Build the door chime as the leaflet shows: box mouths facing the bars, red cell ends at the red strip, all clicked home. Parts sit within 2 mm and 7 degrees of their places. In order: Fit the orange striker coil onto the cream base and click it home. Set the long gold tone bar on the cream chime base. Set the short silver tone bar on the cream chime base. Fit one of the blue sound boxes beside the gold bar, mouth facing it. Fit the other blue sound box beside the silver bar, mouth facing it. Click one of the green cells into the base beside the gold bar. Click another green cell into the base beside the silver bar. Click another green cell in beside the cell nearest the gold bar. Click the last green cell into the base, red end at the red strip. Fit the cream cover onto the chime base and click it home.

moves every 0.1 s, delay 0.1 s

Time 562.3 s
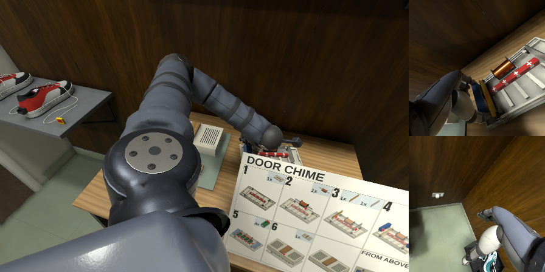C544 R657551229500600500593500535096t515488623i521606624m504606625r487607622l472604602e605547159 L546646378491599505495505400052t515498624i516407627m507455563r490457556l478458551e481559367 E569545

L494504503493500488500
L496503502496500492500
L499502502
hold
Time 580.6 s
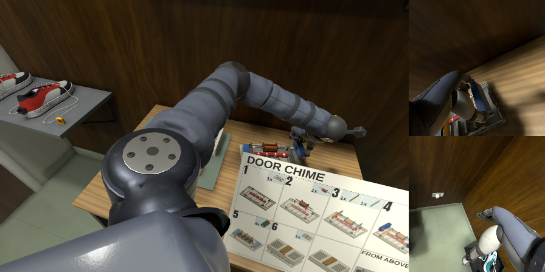C544 R657551229500600500593500535096t515488623i521606624m504606625r487607622l472604602e605547159 L594640375500600500494500400052t516498625i514408627m507455562r489457556l478458551e518561360 E569545

L501510500502501503500
L502509500504501506500t500480500i502516502
R500500500 L502508499505500508500
L502507498505500509500
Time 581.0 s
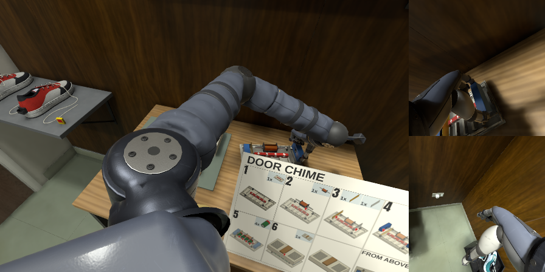C544 R657551229500600500594500535096t515488623i521606624m504606625r487607622l472604602e605547159 L594644375492600505493505400052t516497625i515407627m507455562r489457556l478458551e523564358 E569545

L502507499504500508500
L502506499502500505500
L503504498501500503500
L503502496500500500500
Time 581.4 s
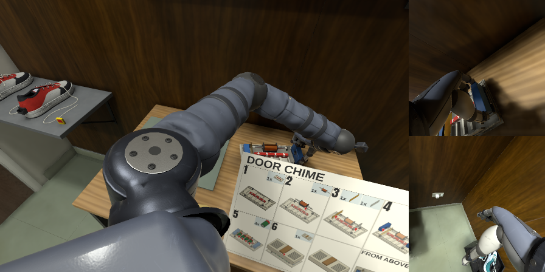C544 R657551229500600500594500535096t515488623i521606624m504606625r487607622l472604602e605547159 L595647375483598509492508401052t516498625i515407627m507455562r489457556l478458551e528566354 E569545

L500502498498500495500
L497503500496500489500
L495504502494500487500
L495504502493500488500
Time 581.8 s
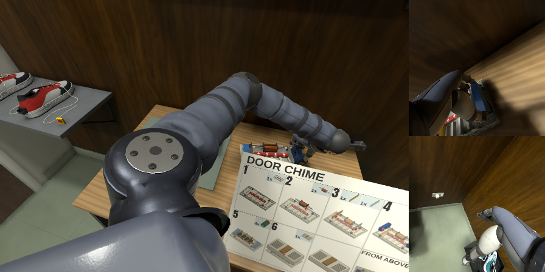C544 R657551229500600500593500535096t515488623i521606624m504606625r487607622l472604602e605547159 L595648375496600504493504400052t515497625i515406627m507455562r489457556l478458551e522566358 E569545

R500500499 L497503502495500493500e486496507
L499502501
hold
hold
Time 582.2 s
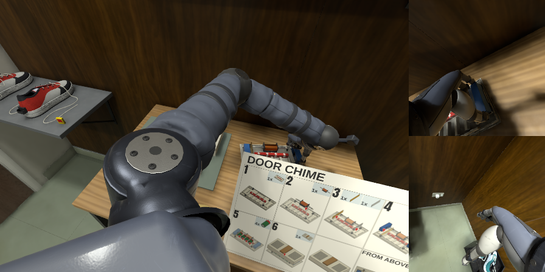C544 R657551229500600500593500535096t515488623i521606624m504606625r487607622l472604602e605546159 L594649375502600500493500400052t515497625i515406627m507455562r489457556l478458551e519565360 E569545

hold
R500500501 L499500501
R500500501 Lt500485500i500513501
Lt500495501i500504501
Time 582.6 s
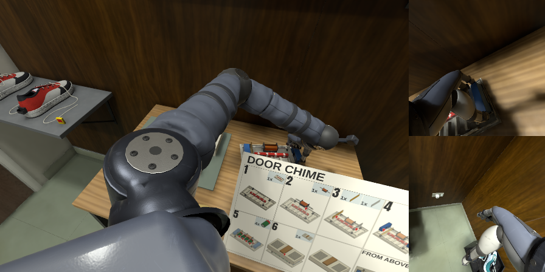C544 R657551229500600500594500535096t515488623i521606624m504606625r487607622l472604602e605546159 L594649375502600500493500400052t515497625i515407627m507455562r489457556l478458551e519565359 E569545

Lt500501500i500499500
L499500500t500502500i500498500
Lt500503500i500498500
Lt500503500i500498499
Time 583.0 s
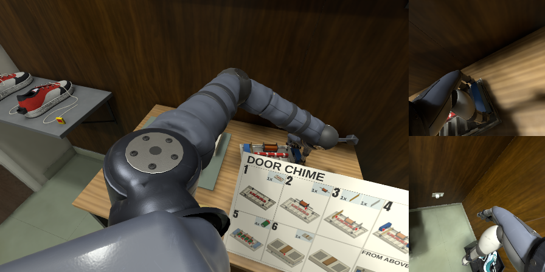C544 R657551229500600500594500535096t515488623i521606624m504606625r487607622l472604602e605546159 L594649375502600500493500400056t515500625i515404626m507455562r489457556l478458551e519565360 E569545

Lt500508499i500494498m500501505r500501502l501502503
Lt500508499i500493498m500501506r500502506l500501503
Li500496499m500500506r500501504l501502505
Li500499500m500500506l500500503
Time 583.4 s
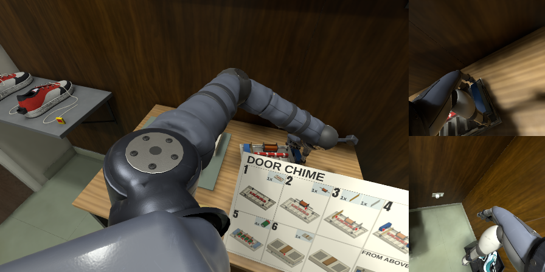C544 R657551229500600500593500535096t515488623i521606624m504606625r487607622l472604602e605546159 L594649375502600499493500400068t515509624i515397624m507456567r490459560l478459554e519565360 E569545

Lm500501505r500500502l500500503
Lt500501500i500499500m500501504l500500502
Lr500500502
Lr500500502l501500501
Lr500500502l501500501
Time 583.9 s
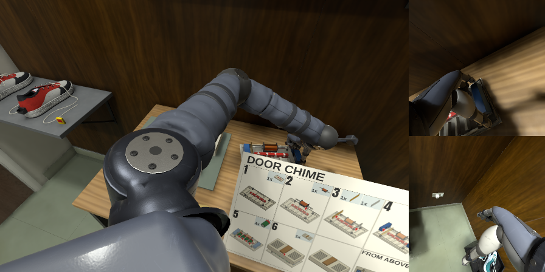C544 R657551229500600500593500535096t515488623i521606624m504606625r487607622l472604602e605546159 L594649375502600499493500400069t515510624i515397625m507456574r490459564l478460558e519565360 E569545

L500498500r500500502
R500500499 L501495500l500501501
L501491500r500501501
L500486499
L499479500l501500500
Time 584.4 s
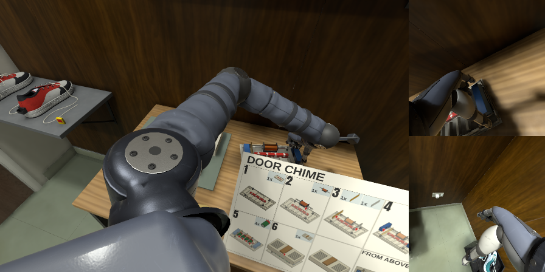C544 R657551229500600500593500535096t515488623i521606624m504606625r487607622l472604602e605546159 L594647375502600500493500400069t515511624i515397625m507456574r490459565l478461559e518564360 E569545

L500474500
L500478500
L500486500
R500500501 L500494500
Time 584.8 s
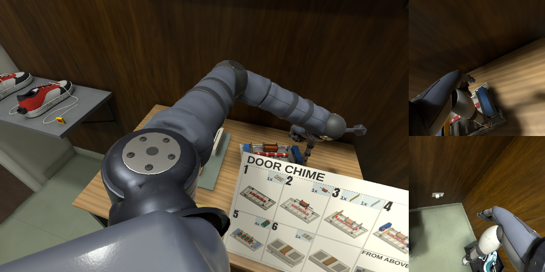C544 R657551229500600500593500535096t515488623i521606624m504606625r487607622l472604602e605546159 L594637375502600500493500400069t515511624i515397625m507456574r490460566l479461559e516560361 E569545

hold
hold
hold
L494495499500503500500t500493501i500504501
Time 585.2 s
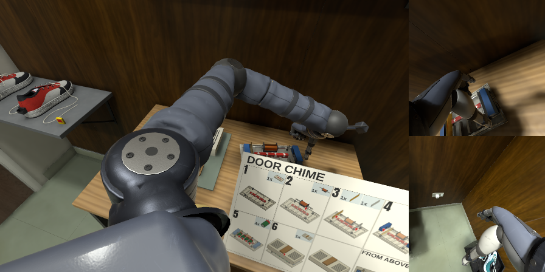C544 R657551229500600500594500535096t515488623i521606624m504606625r487607622l472604602e605546159 L594636375502600499493500400069t515511624i515397625m507456574r490460566l479461559e516560361 E569545

L486490498500506499500t500485501i500512501
L470491498500512498500i500511500e459490513
L454496498500518498500t500490500i500508499e440491514
L442500496499522497500t500490499i500508499e426495510
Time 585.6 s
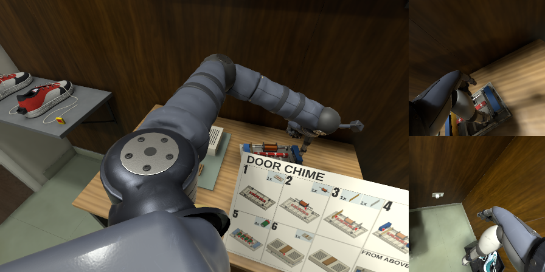C544 R657551229500600500593500535096t515488623i521606624m504606625r487607622l472604602e605546159 L587633375503600500484500401050t515498625i515409626m507456574r490460566l479461559e506557365 E569545

L438500495498524497500t500488500i500512500
R499500498 L437500494498525497500t500499500i500503500
R500500498 L437500494498526497500t500494500i500506500
L437500494497526497500t500499500
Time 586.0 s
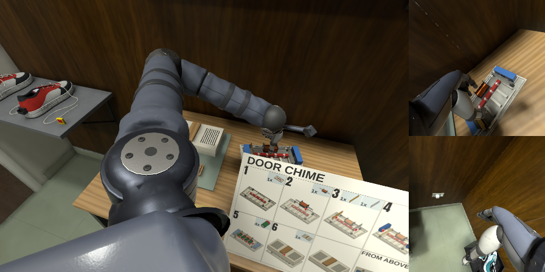C544 R657552229500600500593500536096t515488623i521606624m504606625r487607622l472604602e605547158 L562633373506600497451500413034t515487625i515419625m507456574r490460566l479461559e472556366 E569545

L437501495497525498500t500497500i500505500e424491468
L443501496497523498500e437490465
L449500496497521498500t501490499i501510499m500500499r500500499l500500499
R501500501 L455500498497518499500t500499500i500502500m500500501r500500501l500501500
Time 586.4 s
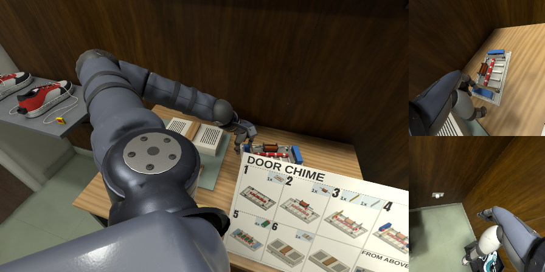C544 R657551229500600500593500535096t515488623i521606624m504606625r487607622l472604602e606546159 L533633370507599490420500440030t515485625i515424625m507456574r490460566l479461559e436549350 E569545

L464500499498514499500t500499500i500498500
L472500500498512499500t500503500r500500501l500500501e492477490
L474500500499511500500t500501500e487491487
L473500500499511500500e480506482
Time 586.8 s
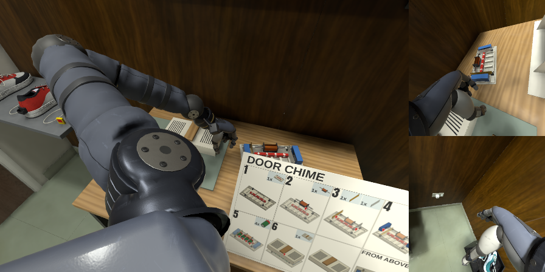C544 R657551229500600500593500535096t515488623i521606624m504606625r487607622l472604602e605547159 L518633369506599486409500458027t515482624i515424625m507456575r490460566l478461560e429541344 E569545

L466500498498514500500e472520474
L457500496497518499500e472526470
L450500495496521499500e474525469
L444500495496524499500
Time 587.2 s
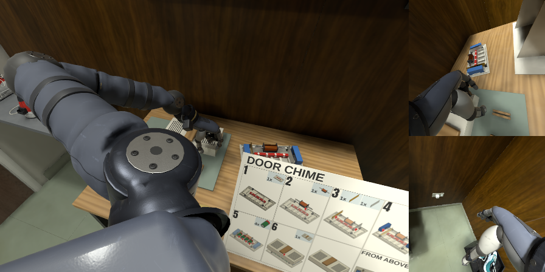C544 R657551229500600500594500535096t515488623i521606624m504606625r487607622l472604602e605546159 L504633368504598483403499475028t515483624i515424625m507456575r490460566l478461560e421547335 E569545

R500500499 L441500495496526500500
L439501495496526500500
L441503495497524501500
L452509496497520501500
